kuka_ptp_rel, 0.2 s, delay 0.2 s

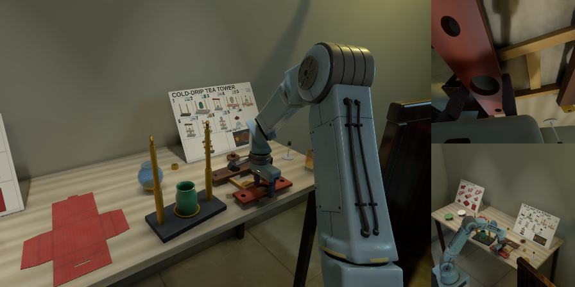R joints 34 28 14 106 -24 55 61, 502 -195 25, 0 -1 -100, 100 -2 0, 57. Torso joints 308. Camera -17 282 477, 78 -48 -40, -52 -85 -1

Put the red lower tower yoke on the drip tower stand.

PTP_REL {A1 -0.17, A2 -3.02, A3 0.41, A4 -0.04, A5 0.00, A6 3.50, A7 -1.77}
GRIP(47.8)
